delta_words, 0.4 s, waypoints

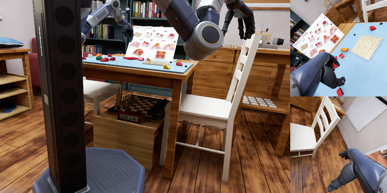R 358 -18 845, 0 100 0, 91 0 42, 96, tips 15 -12 123, 21 106 124, 4 106 125, -13 107 122, -28 104 102. L -115 39 1365, 0 100 -1, -65 0 -76, 25, tips 15 -19 124, 16 -73 125, 6 -44 73, -10 -40 65, -21 -39 59. Base. Camera 912, 2 30 96, 100 -5 0

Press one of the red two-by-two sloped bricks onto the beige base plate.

R right 0 L left 100 down 89 away 41 ccw 14 open 8t499505501i499494501m500500501r500500501l500500501 B500500500
